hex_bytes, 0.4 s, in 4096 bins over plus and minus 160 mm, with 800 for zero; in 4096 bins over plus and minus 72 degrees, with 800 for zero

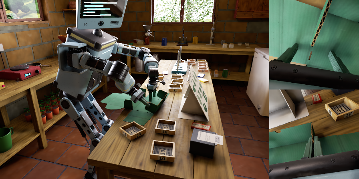R 85 581 1185, 76 56 -35, -42 1 -91, 3. L 133 631 1419, -1 100 1, -39 0 -92, 90. Base. Camera 1406, -1 37 93, 100 2 0

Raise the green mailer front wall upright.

77A8017F0800800800F4881D7FF7EE8006AF8032F0800800800
